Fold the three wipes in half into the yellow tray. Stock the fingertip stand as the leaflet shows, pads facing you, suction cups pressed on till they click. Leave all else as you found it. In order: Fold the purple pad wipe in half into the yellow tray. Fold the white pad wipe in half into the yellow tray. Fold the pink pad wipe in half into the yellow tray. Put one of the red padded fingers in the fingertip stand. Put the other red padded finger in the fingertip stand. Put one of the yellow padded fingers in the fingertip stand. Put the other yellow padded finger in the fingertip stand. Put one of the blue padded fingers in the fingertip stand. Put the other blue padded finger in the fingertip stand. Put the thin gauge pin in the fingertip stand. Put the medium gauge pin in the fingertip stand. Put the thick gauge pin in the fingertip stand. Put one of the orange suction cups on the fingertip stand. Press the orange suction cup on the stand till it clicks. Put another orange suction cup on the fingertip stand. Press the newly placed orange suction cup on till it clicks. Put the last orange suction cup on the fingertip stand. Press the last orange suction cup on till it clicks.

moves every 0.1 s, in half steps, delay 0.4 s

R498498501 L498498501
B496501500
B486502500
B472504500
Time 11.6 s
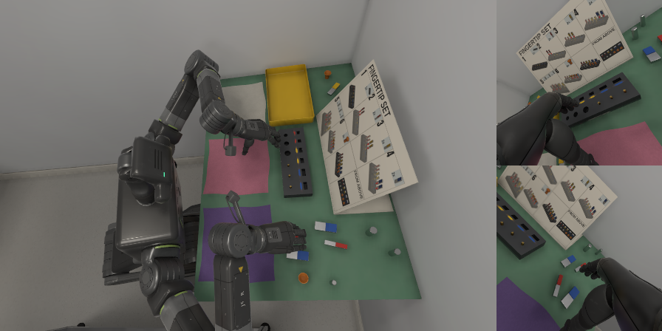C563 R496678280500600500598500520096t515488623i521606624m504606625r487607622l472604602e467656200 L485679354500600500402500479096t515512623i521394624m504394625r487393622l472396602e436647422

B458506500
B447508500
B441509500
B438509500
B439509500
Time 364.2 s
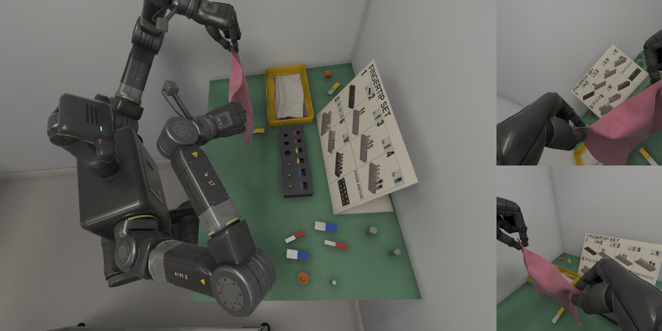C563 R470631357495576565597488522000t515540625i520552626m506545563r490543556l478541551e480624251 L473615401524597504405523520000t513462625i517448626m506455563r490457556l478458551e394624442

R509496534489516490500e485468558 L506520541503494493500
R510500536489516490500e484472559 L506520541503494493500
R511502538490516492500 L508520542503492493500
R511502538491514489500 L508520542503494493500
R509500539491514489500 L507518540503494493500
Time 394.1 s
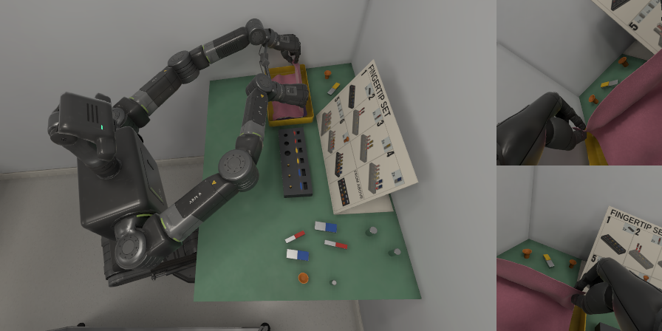C563 R524687410524592531597477494000t514540625i520552626m506545563r490543556l478541551e471648318 L522687463524596516403524502000t512462625i517448626m506455563r490457556l478458551e413657438

R489506497499500498500 L487504498500500496500
R489504497500500496500 L488504496
R486504497 L486504497
R486504497 L486504497499500498500
R488504496499502498500 L487504498501500497500
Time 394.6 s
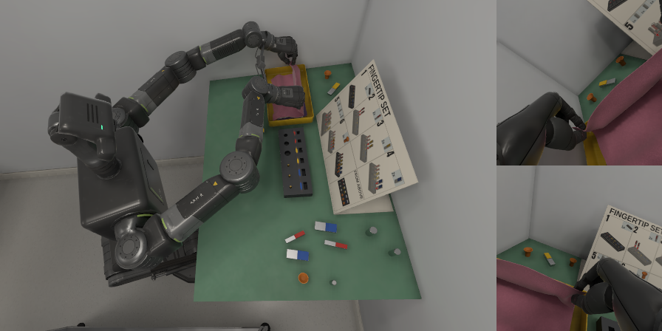C563 R521689410526592531597475493000t514540625i520552626m506545563r490543556l478541551e472650318 L520688463526595515404526502000t512462625i517448626m506455563r490457556l478458551e408659441

R489506497 L487504498501500497500
R487506498501500497500 L487504498501500497500
R486506497501500497500 L488506496
R488506496e499516503 L488506496501500497500
R489506497501502497500e497518502 L488506496501502497500
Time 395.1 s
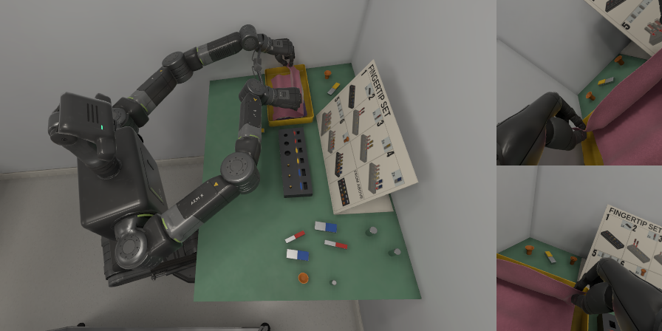C563 R518691410528591530596473493000t514540625i520552626m506545563r490543556l478541551e472651318 L517690463529595515404528503000t512462625i517448626m506455563r490457556l478458551e404661443

R489506497e498516504 L489506497
R489506497501500497500e498512504 L489504497501500497500
R489506497501500497500 L489506497500500496500
R491506496 L489506497
R489506497501502497500 L489508497
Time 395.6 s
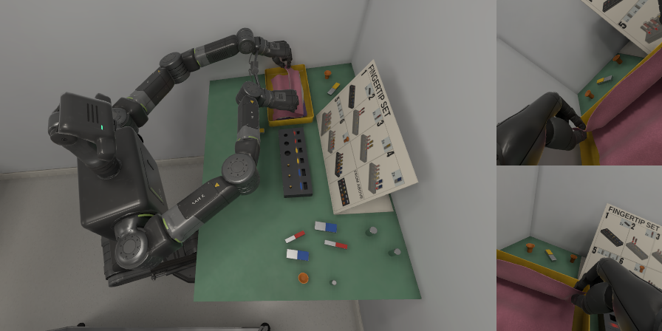C563 R516693410530591530595471492000t514540625i520552626m506545563r490543556l478541551e472653318 L514692463531594516405530503000t512462625i517448626m506455563r490457556l478458551e400663445

R491508496 L489506497499500498500
R489508497500502496500 L491506496501500497500
R491508496 L491506496501502497500
R489508497 L491508496501502497500
R492508498e498518504 L489508497
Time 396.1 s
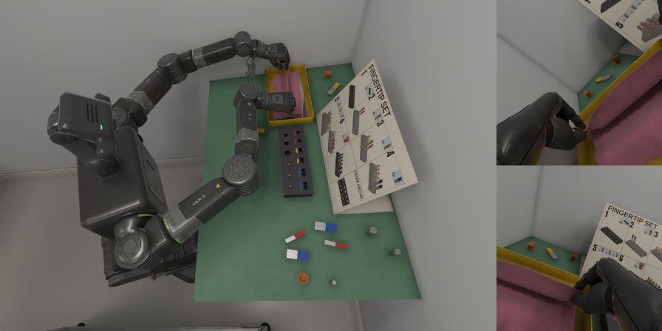C563 R514695410532590530595469491000t514540625i520552626m506545563r490543556l478541551e472655318 L512694463533593515406533503000t512462625i517448626m506455563r490457556l478458551e397664447

R490508499501500497500e496522505 L491508496501500497500e489500504
R492508498e496522505 L492508498501500497500
R491506496e496516505 L492506498
R491508496501502497500 L489506497501500497500
R491506496 L489506497
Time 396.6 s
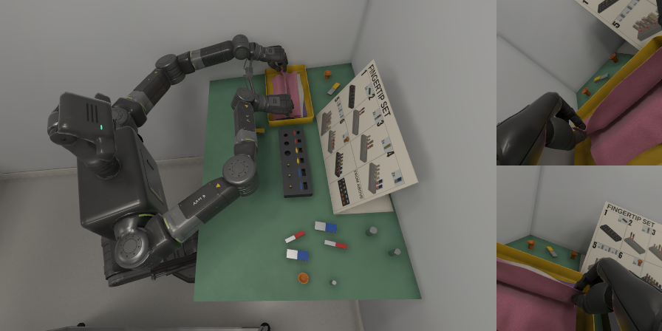C563 R512697410534589530594467491000t514540625i520552626m506545563r490543556l478541551e472657318 L510697463535593515406535504000t512462625i517448626m506455563r490457556l478458551e394666448

R492506498 L492506498499500498500
R493504497499500498500 L495502496499500498500
hold
R498498497
hold
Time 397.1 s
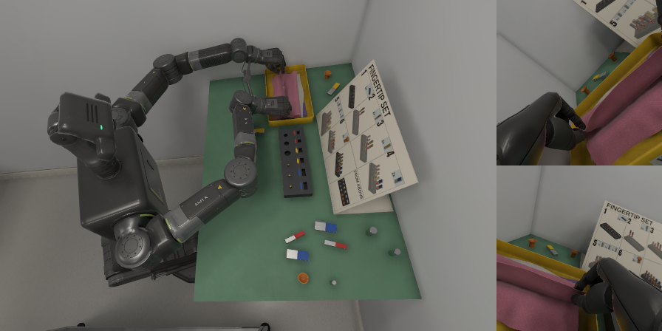C563 R510700410536588530593465490000t514540625i520552626m506545563r490543556l478541551e471661319 L508699463537592516407536504000t512462625i517448626m506455563r490457556l478458551e391666449

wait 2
L496498498
R496500498 L493500497
R492502498 L492502498
R487504498497500499500 L489504497
R487502498 L487504498
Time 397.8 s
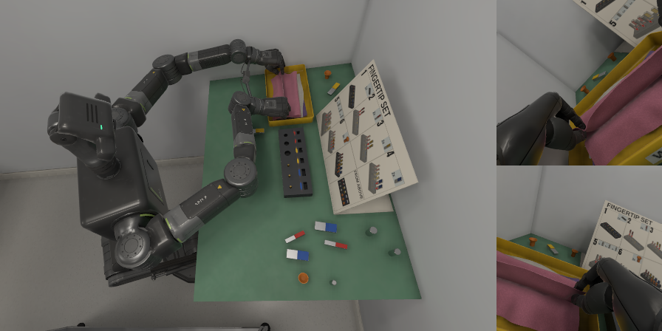C563 R509700410537588529593464490000t514540625i520552626m506545563r490543556l478541551e471662319 L508700463537592515407537504000t512462625i517448626m506455563r490457556l478458551e390667449

R489502497497500499500 L486504497
R489504497498500501500 L489504497
R489504497498500501500 L489504497
R487504498498500501500 L487502498
R489502497 L487502498501500502500
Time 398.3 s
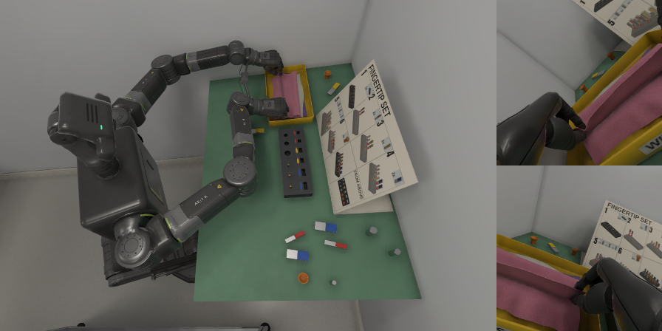C563 R507702410537588528593464490000t514540625i520552626m506545563r490543556l478541551e471662319 L506701463537592515407537504000t512462625i517448626m506455563r490457556l478458551e388667450

R489502497498498501500 L489502497
R491502496 L491502496
R491502496 L491502496
R492502498501500502500 L493500497501500502500
R493502497 L493500497
